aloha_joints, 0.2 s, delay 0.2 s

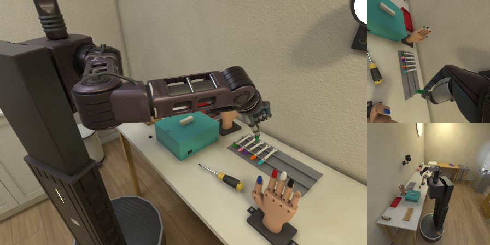R joints 85 142 -86 95 -65 51 113, 107 -637 298, 4 -40 -92, 100 9 1, 0, tips 13 32 104, 14 43 105, 5 38 54, -8 35 49, -18 34 44. Torso joints 731. Base. Camera -392 -681 644, 73 40 -56, 46 -89 -4
[1.476, 2.471, -1.507, 1.657, -1.131, 0.893, 1.969, 0.00, 0.013, 0.032, 0.104, 0.014, 0.043, 0.105, 0.005, 0.038, 0.054, -0.008, 0.035, 0.049, -0.018, 0.034, 0.044, 0.731, 0.000, 0.000, 0.000]

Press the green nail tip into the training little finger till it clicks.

[1.436, 2.378, -1.547, 1.329, -1.183, 0.813, 2.098, 0.00, 0.014, 0.039, 0.102, 0.015, 0.037, 0.103, 0.005, 0.037, 0.054, -0.008, 0.034, 0.049, -0.017, 0.034, 0.045, 0.731, 0.000, 0.000, 0.000]
